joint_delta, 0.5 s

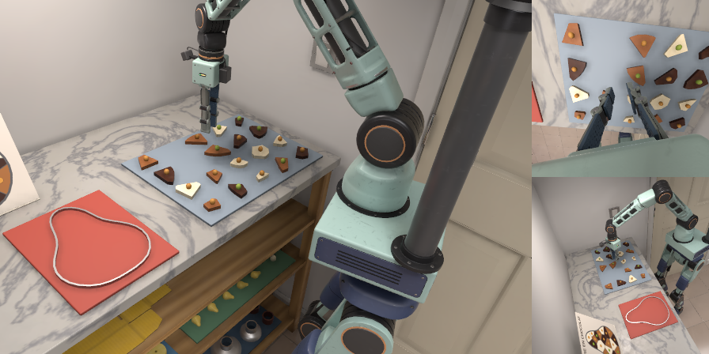R joints 1 37 -26 96 21 52 -41, 517 -175 135, 0 1 -100, 9 -100 -1, 30. Torso joints 425. Base. Camera -31 780 719, 29 -77 -56, -90 -42 10

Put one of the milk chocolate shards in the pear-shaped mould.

R582590532460530451438500
